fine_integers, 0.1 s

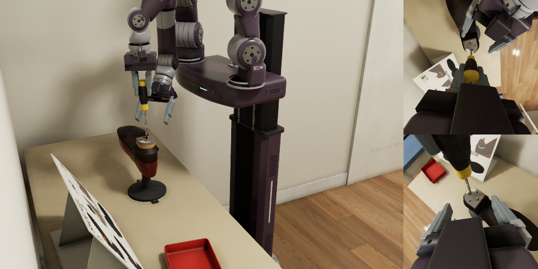R 342 47 278, 54 45 -71, 64 -77 0, 94. L 385 82 390, 0 1 -100, -86 51 1, 29. Base. Camera 897 1265 795, -48 -78 -40, -85 53 -1
34210,4659,27755,-25268,-9170,-10322,9381,38461,8175,39008,15585,-27268,-106,2858,0,0,0

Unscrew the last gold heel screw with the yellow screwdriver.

34194,4657,27757,-25268,-9171,-10322,9381,38421,8181,39032,8031,-30395,-43,0,7,7,0
